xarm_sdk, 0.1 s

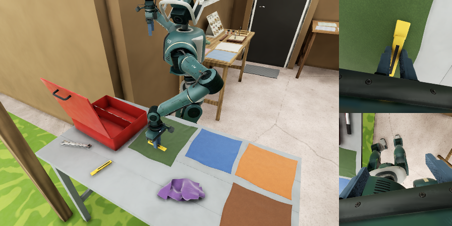R 252 -140 470, 0 0 -100, 0 -100 0, 110. L 170 513 58, 0 0 -100, 51 86 0, 17. Base. Camera 47 1251 833, 6 -80 -60, -100 -5 -2
right.set_servo_cartesian([251.8, -139.8, 470.0, -179.9, 0.0, 0.0])
right.set_gripper_position(850)
left.set_servo_cartesian([170.4, 512.5, 58.5, -180.0, 0.1, 149.4])
left.set_gripper_position(131)
base.move(0.0, 0.0, 0.0)

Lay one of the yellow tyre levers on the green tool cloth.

right.set_servo_cartesian([251.9, -139.8, 470.1, -179.9, 0.0, 0.0])
left.set_servo_cartesian([163.7, 476.5, 40.5, -180.0, 0.1, 151.4])
left.set_gripper_position(84)
